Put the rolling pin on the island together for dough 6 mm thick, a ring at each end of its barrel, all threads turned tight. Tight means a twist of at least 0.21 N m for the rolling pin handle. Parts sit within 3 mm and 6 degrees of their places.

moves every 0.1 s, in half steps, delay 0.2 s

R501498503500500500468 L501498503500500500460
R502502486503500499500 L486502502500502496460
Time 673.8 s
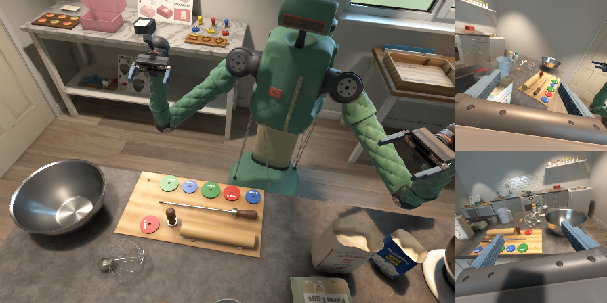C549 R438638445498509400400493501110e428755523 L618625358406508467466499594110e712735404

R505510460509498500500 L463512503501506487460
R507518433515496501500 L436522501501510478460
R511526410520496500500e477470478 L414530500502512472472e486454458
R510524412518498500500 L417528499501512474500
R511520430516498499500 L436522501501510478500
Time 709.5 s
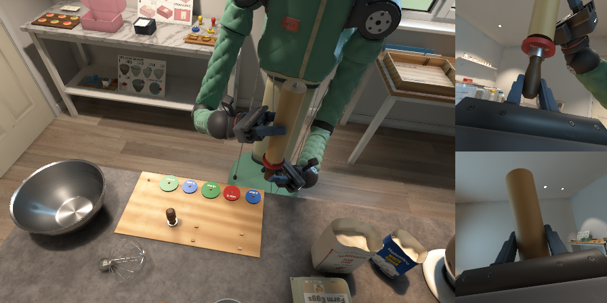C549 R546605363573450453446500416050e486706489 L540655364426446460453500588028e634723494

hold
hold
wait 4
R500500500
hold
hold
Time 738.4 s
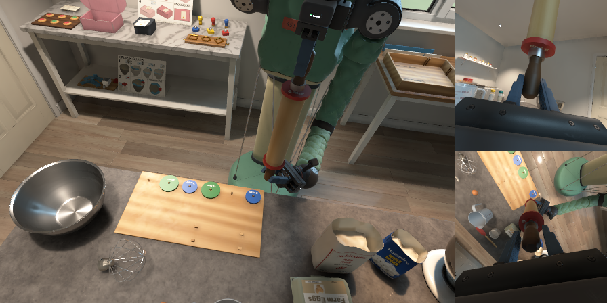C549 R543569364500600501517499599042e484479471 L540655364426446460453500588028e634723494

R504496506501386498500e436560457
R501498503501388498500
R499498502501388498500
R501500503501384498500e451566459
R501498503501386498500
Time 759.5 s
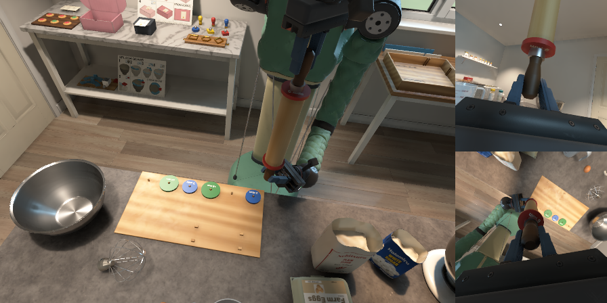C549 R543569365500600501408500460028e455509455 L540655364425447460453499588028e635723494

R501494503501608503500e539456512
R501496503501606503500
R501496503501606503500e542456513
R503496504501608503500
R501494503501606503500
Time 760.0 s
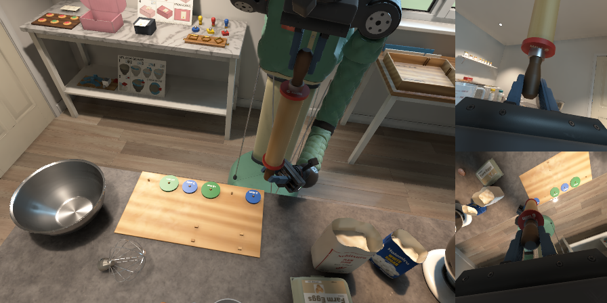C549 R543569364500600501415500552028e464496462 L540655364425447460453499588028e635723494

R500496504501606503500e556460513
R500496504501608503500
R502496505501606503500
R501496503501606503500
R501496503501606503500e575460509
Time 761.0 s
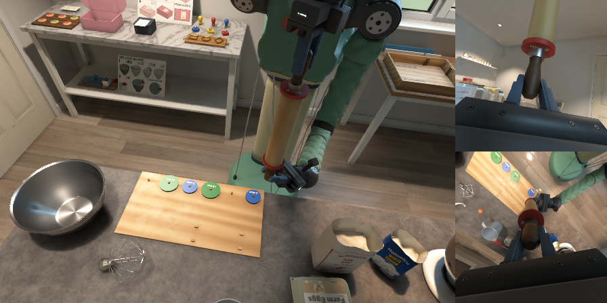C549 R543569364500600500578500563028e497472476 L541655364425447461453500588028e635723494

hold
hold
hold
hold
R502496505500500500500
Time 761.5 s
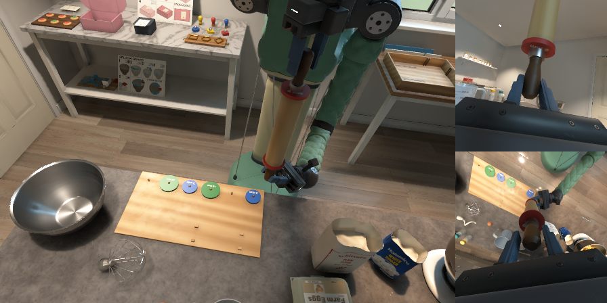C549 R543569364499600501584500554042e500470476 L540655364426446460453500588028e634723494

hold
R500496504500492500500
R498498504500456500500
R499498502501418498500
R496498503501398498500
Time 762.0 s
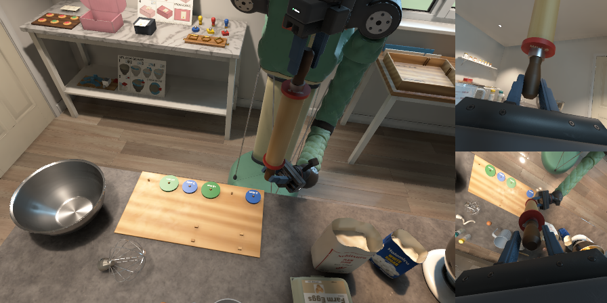C549 R544569365499600501577500564042e497472475 L541655364426446460453500588028e634723494

R496498503501390498500
R498498504501392498500e430554461
R500498504501392498500
R504496506500390500500
R502496505500392500500
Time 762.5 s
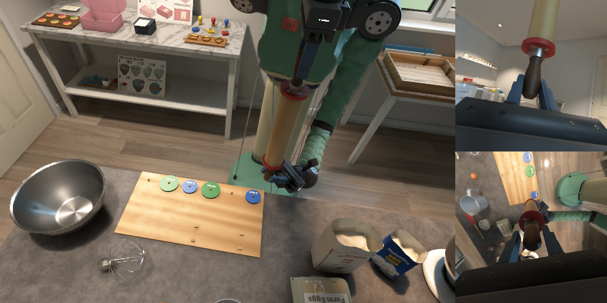C549 R543569364500600501492499600042e478483468 L540655364426446460453500588028e634723494

R503498504501392498500e448560460
R501498503501392498500
R499498502501394498500
R501498503501392498500e461562462
R501498503501392498500
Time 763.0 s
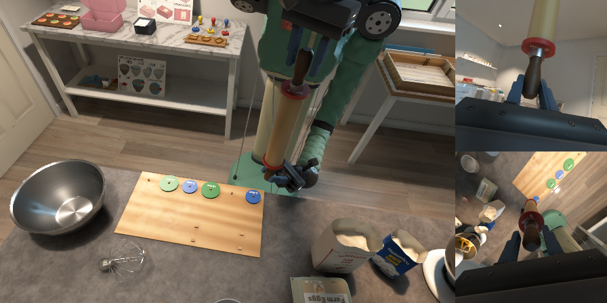C549 R543569365499600501413499549042e464497461 L540655364426446460453500588028e634723494

R503496504501392498500
R503498504501392498500e472558465
R503498504501392498500
R503498504500392500500
R501498503500390500500e481556469
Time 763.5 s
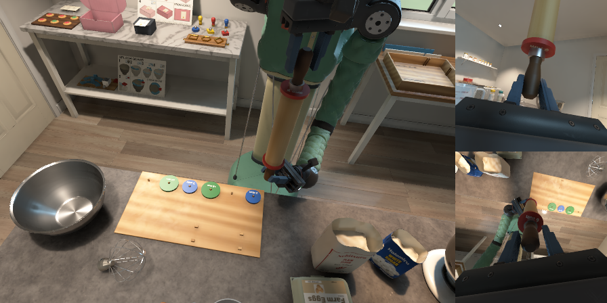C549 R543569365500600501410500455042e455509455 L540655364426446460453500588028e634723494

R501498503501390498500
R503496504501392498500e485552471
R503498504501394498500
R503498504501392498500e490550473
R501498503501394498500
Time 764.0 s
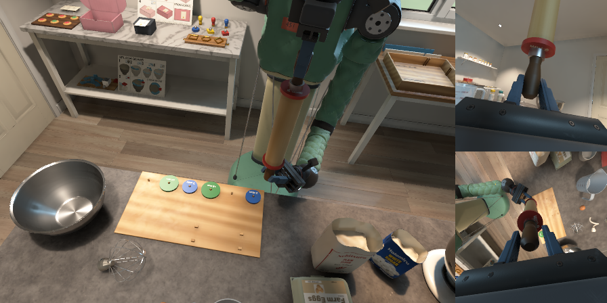C549 R543569365499600501488501401042e450522449 L540655364426446460453500588028e634723494

R501496503500394500500
R503498504500392500500e495546473
R503498504500398500500
R503498504500434500500
hold
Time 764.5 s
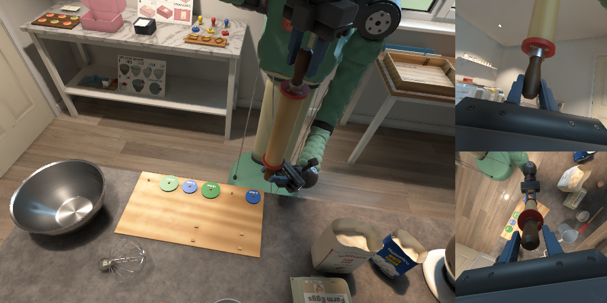C549 R543569365500600501574501433042e448532444 L540655364426446460453500588028e634722494

R503496504500496500500
R503496504500500500460
R503496504500500500460
R502498501500500500467
hold
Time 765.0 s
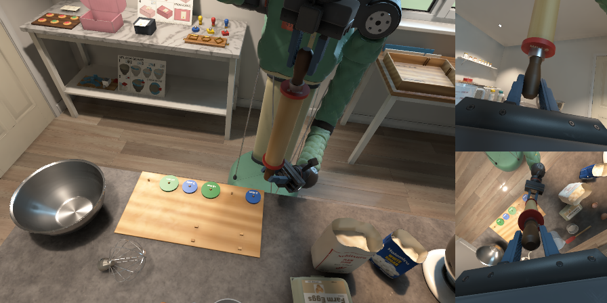C549 R543569365500600501581501442028e447534444 L540655364426446460453500588028e634723495

hold
R503496504
hold
hold
hold
hold
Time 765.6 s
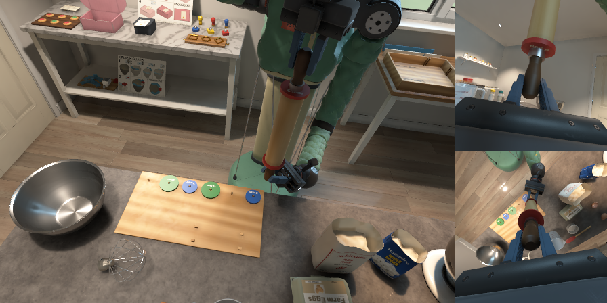C549 R543569365500600501581501442028e447534444 L540655364426446460453500588028e634723494

hold
R501498503500546500500e509488500
R503498504500592500500
R503496504499610502500
R503496504499612502500e515464511
R501496503499614502500
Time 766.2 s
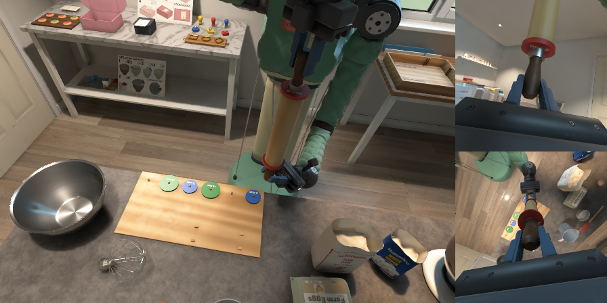C549 R543569365500600501543501410028e448528446 L540655364426446460453499588028e635723494

R501496503499614502500e516462512
R503496504499614502500
R503498504499614502500e523460513
R501498503499614502500
R501496503499612502500e525460512
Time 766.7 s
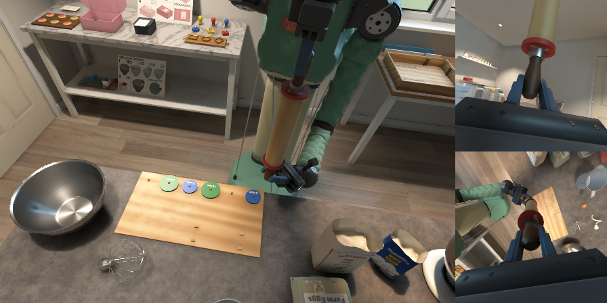C549 R543570365500600501445500417028e452516452 L540655364426447460453499588028e635723494

R501496503499612502500
R503496504501610503500e532456513
R501498503501612503500
R503496504501612503500e540456514
R501496503499612502500
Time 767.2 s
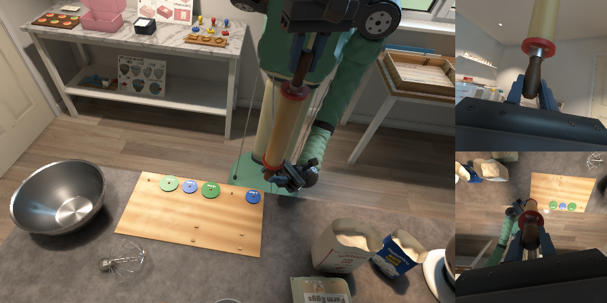C549 R543569365500600501400500503028e458503458 L540655364425447460453499588028e635723494

R501496503501612503500e546454515
R501496503501614503500
R500496504501614503500
R502498505501612503500e558456514
R500496504501610503500
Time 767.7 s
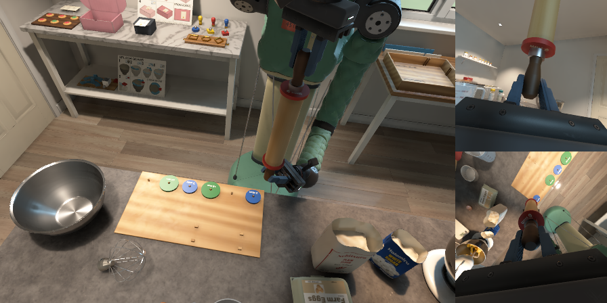C549 R543570365500600501450499586028e469490465 L540655364425447460453499588028e635723494

R501496503501598503500e538480500
R501496503501582503500e520498490
R499498502501568503500
R498498504502556501500
R500496504502548501500
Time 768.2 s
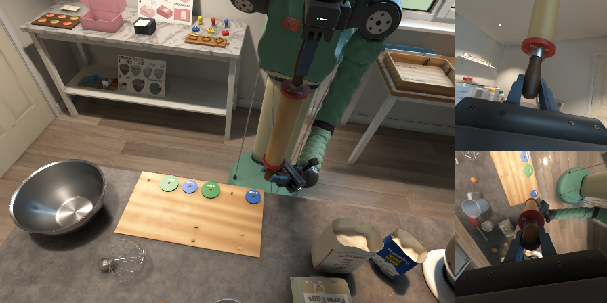C549 R543570364500600500529500596028e479482469 L540655364425447460453500589028e635723494

R500496504502538501500
R500496504502524501500
hold
hold
hold
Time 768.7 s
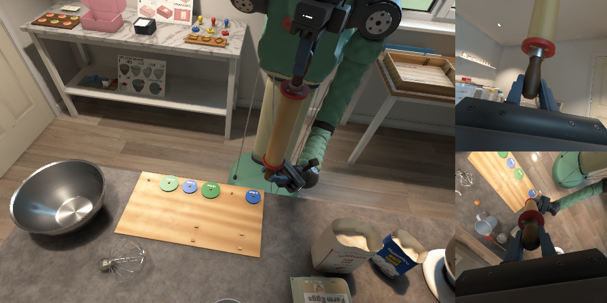C549 R543569365500600501554499584028e483479471 L541655364425446461454500589028e635723494

hold
hold
R501496507
hold
hold
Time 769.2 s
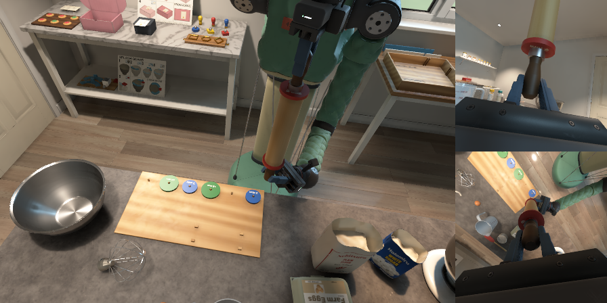C549 R543570364500600501554499584028e483479471 L540655364425446461454500589028e635723494

R498498504
hold
R498498504502506501500
R500496504501522503500
R502496505501538503500
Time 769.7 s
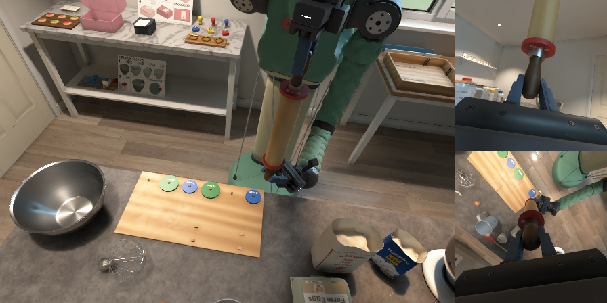C549 R543570365500600501554499584028e483479471 L540655364425446461454500589028e635723494

R502496505500532500500
R501496503500516500500
R499498502
hold
hold
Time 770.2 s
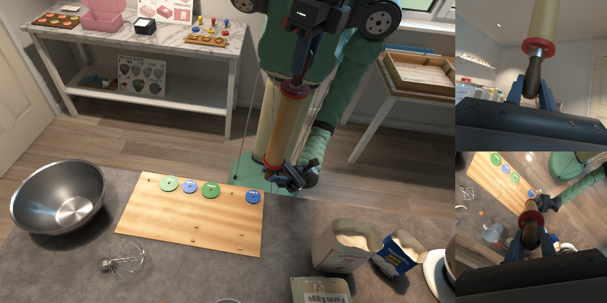C549 R543569365500600501568500573028e487476472 L541655364425446461454500589028e635723493

hold
L500496504500500500500
hold
hold
hold
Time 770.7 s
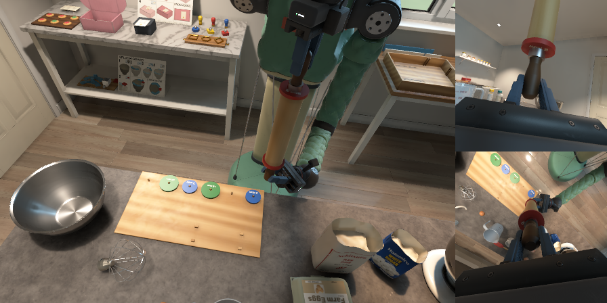C549 R543570365500600501569499573028e487476472 L540655364425446462455500589028e635723494

L499496502500500500500
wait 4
L501496503500500500540
L501496503500500500540
L501496503500500500540
L499498502500500500540
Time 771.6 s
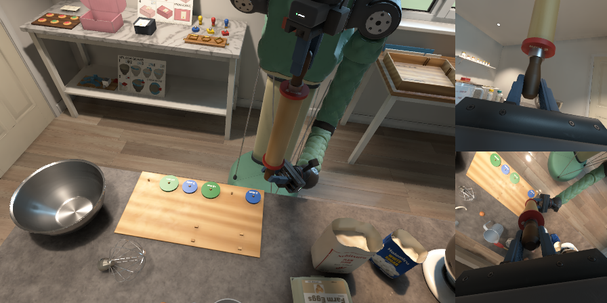C549 R543570365500600501569499572028e487476472 L541655364425446462455500589030e636723493

L499498502500500500523
hold
hold
hold
R500500504 L501486503500498500500
R500512504 L500466500498496499500
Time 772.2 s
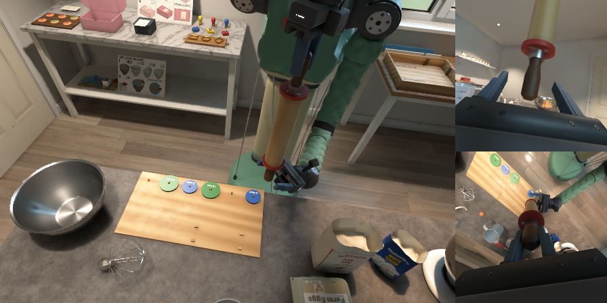C549 R543570365500600501569500572028e487476472 L540655364425446462455499589085e636723493

R500528504 L498444499
R498544504 L498424499
R498554504 L497412501
R501556503 L500406500
R503544504 L499420502
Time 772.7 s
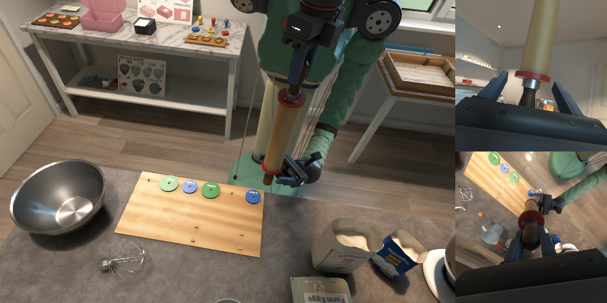C549 R543578365500600500569500572028e487478469 L540643364425446461453500588085e641722483

R501532507 L499438502
R499514506 L500462504
L499480506
hold
hold
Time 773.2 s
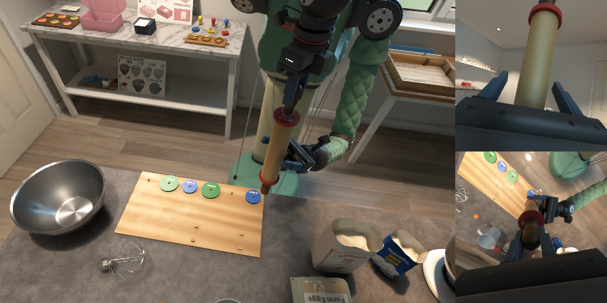C549 R543589365500600501569499572028e487480466 L540628363425446461453500588085e651720469

R498494504 L498496504500500500460
L499496502500500500460
L499496502500500500460
L499498502500500500460
L498498504500500500490
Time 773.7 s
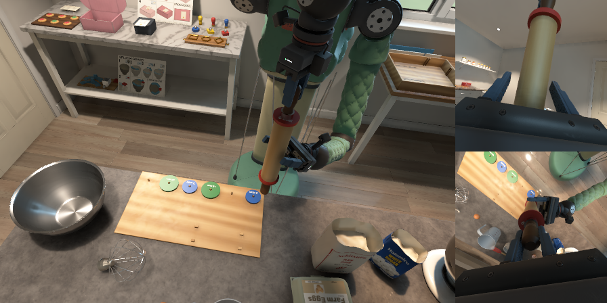C549 R543589365500600501569500572028e487480466 L540627363425446461453500588053e651720469

L498496504500500500490
L498496504500500500490
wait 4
R497492505502500501532
hold
hold
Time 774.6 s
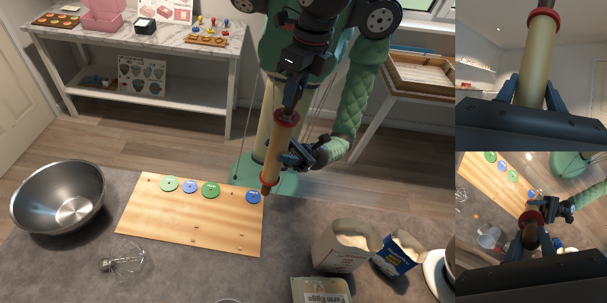C549 R543589365500600500569500572028e487480466 L540627363425446461453500588049e651720469

hold
R500498504
R500500504500500500500
R498494504 L498498504
R498470504 L496520503
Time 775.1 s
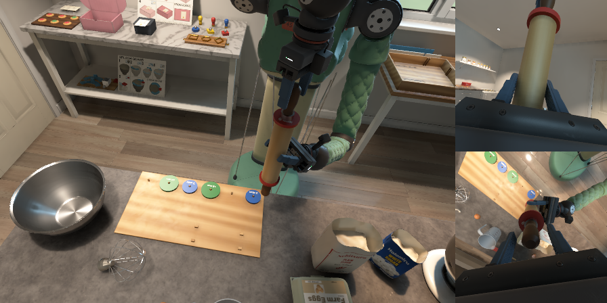C549 R543588365499600501569500572060e487480466 L540628363425447461453500588049e651720469

R497450507500496500500 L490544502501502494500e471508528
R491452520498484504500 L473554501504506482500e518496486
R486472531497470507500 L460548501505508469500e577476421
R487488533496464509500 L455542497506510463500
R487498533496462509500 L458538496504512462500
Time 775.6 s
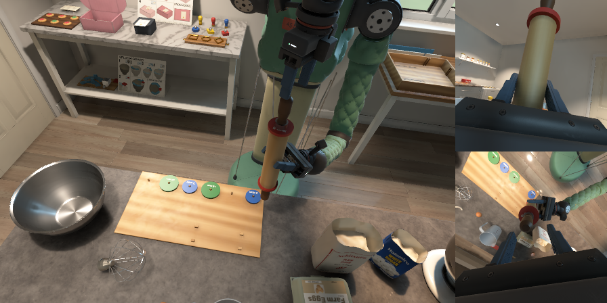C549 R542581367498600500563501577060e485478471 L536637363420454462456502590049e656719467

R484502534495462511500 L458538496504512462500
R481500535495462511500 L454538498506512463500
R480498537496462509500 L453536500506512463500
R482498538496462509500e452518504 L455534501506512463500
R483500536496462509500e438530500 L459536498507512461500
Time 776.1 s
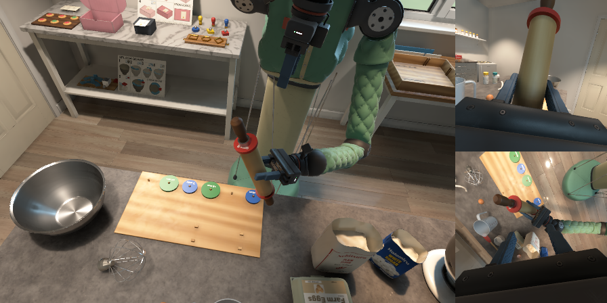C549 R538581375490599494533509594060e479476478 L525649362406486469468510594049e661714452

R484502534496464509500e446526501 L461538497506512463500
R484502534496462509500e449524505 L461538497506512463500
R487500533496462509500e436536499 L462536500506512463500
R486500535496462509500e440536501 L464536501506512463500
R486500535496462509500e452526508 L462536500506512463500
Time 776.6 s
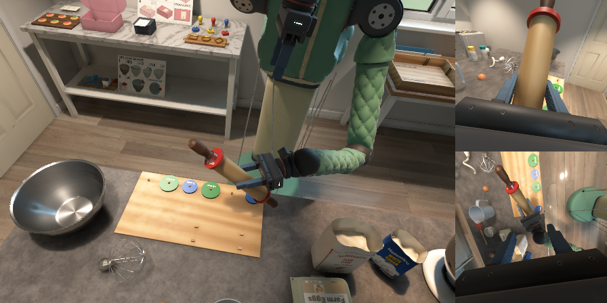C549 R534581383485598485498515599060e465481483 L514661360404520480482513598049e656708436

R486498535494464508500 L464536501506512463500
R488500536495462511500 L465536499507512461500
R488498536495462511500 L467534500506512463500
R488500534496462509500 L467532500506512463500
R489500532496464509500 L470534499506512463500
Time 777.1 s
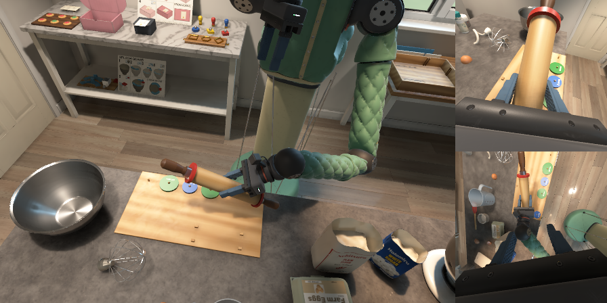C549 R530582392483595475463517591060e454484490 L505672360416553492497510599049e648698418

R489500532496466509500 L470534499506512463500e440456445
R492500527497470507500 L470538499506512463500e434458452
R494498522497478505500 L471542500506510463500
R499498513 L478550499504508473500
R503496504500496500500 L489558499503504484500
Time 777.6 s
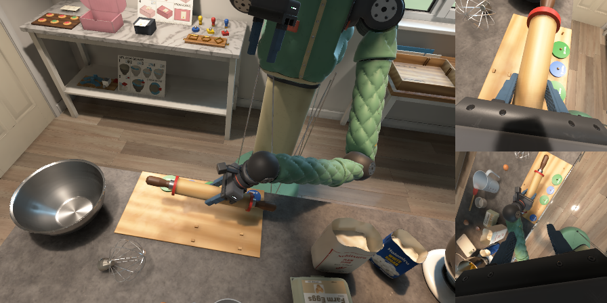C549 R527583399485593467437517576060e446487496 L496683359438578504510503599049e635688405

L500558500502502492500
L504544502
L504528502e492510512
L504520502
L501510503
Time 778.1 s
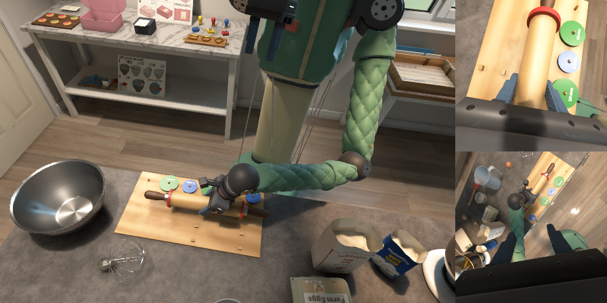C549 R526583399486593466434516574060e446488497 L493698359447584507514500599049e633688406

R503498504
hold
R504498502 L504492500
hold
hold
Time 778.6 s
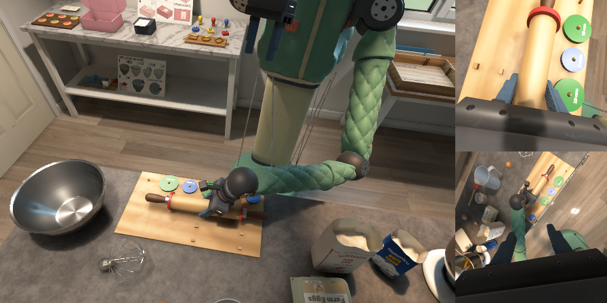C549 R526583400486593466434517574060e445488497 L493701359447584507513500599049e632689407

R506496501 L504492502
R509498500 L506490501
hold
hold
R504496502
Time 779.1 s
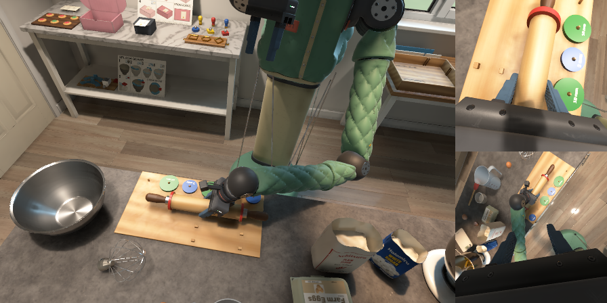C549 R527583399486593467434516574060e446488496 L493700359447584507513500599049e633689406

hold
hold
L504498502
L504500502
hold
L504496500500500500526
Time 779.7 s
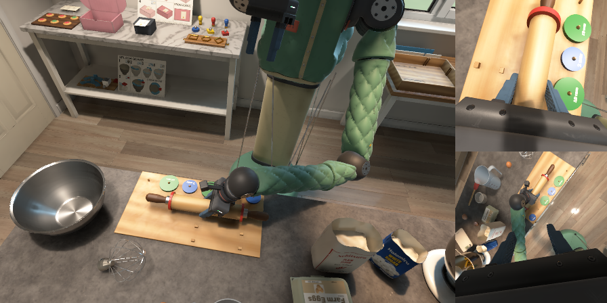C549 R527583399486593466434517574060e446488496 L493701359447584507513500599049e633689407

hold
L504494502
hold
L504492500
L514472498
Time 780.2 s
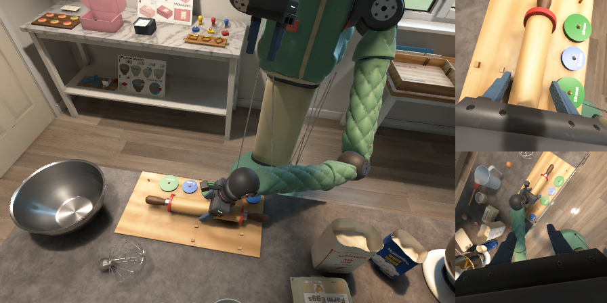C549 R527583399486593466434517574060e446488496 L494701359447584507513500599075e633689407

L528446498
L541418497
L550404497e517476473
L553394496e515472472
L548400496e514472471
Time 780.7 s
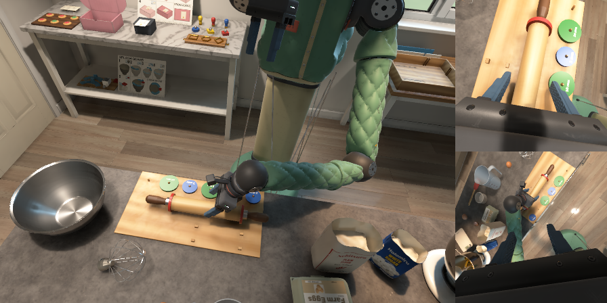C549 R527583399486593466434517574060e446488496 L501686358447584507513500599075e638685402

L539416496e508472473
L528442498e504480482
L516468499
hold
hold
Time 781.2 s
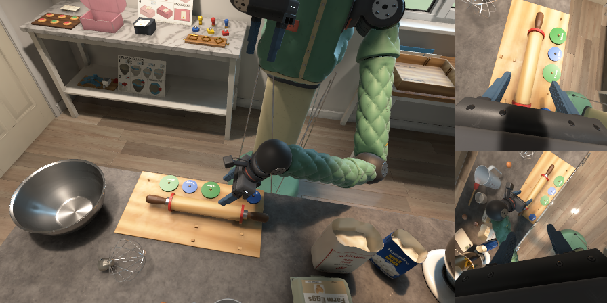C549 R527583399486593466434516574060e446488496 L510668356447584507513500599075e641680397

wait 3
L501498503
L499500502
L499500502
L501498503
hold
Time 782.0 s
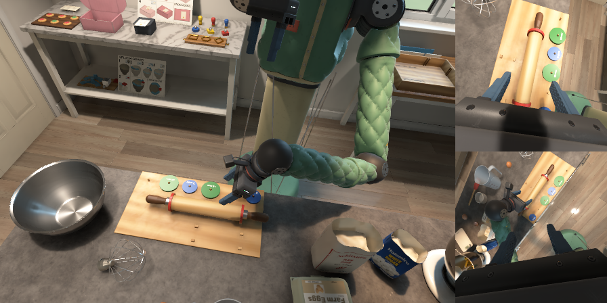C549 R527583399486593466434516574060e446488496 L509668357447584507513500599075e641680397

hold
hold
hold
hold
hold
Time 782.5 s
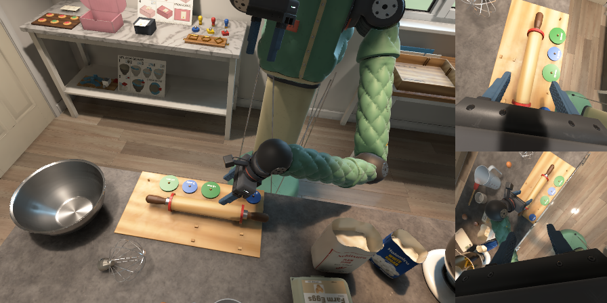C549 R527583399486593466434516574060e446488496 L509668357447584507513500599075e641680397

hold
hold
hold
hold
hold
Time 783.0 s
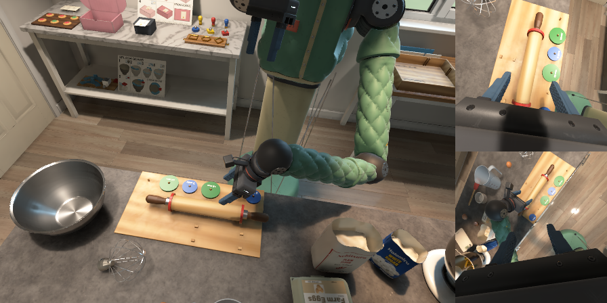C549 R527583399486593466434516574060e446488496 L509668357447584507513500599075e641680397

done
